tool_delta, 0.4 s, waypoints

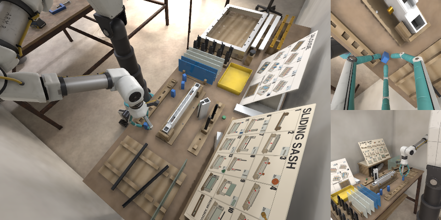R -155 733 348, 0 100 1, -28 1 -96, 35, tips 0 -24 200, 21 12 199, -21 12 200. Base. Camera 1590, -6 86 51, 100 7 0

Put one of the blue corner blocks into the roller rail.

R501500500500500500492t500505500i496498500m505497500 B500500500
